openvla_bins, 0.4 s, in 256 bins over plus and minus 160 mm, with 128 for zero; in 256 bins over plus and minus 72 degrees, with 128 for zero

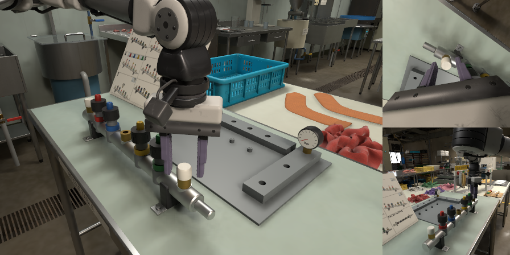R -12 66 427, -1 90 44, -99 -7 11, 44. Base. Camera 351, 1 -89 -45

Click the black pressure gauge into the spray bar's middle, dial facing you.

139 107 125 128 124 126 101 128 128 128
